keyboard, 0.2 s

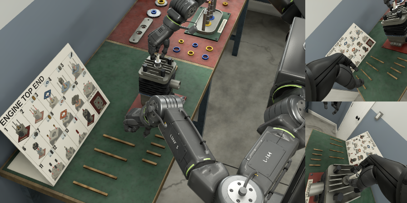R 26 886 1050, -2 100 0, -89 -2 -45, 9, tips 12 24 105, 13 55 106, 5 37 62, -8 34 56, -18 33 50. L -33 883 710, 0 100 0, 79 0 -61, 14, tips 13 -20 105, 13 -58 106, 5 -36 62, -8 -34 56, -18 -33 50. Base. Camera 1954, 0 73 68, 100 -1 0

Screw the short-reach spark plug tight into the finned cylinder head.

R> i1 q21 x1 L> x1
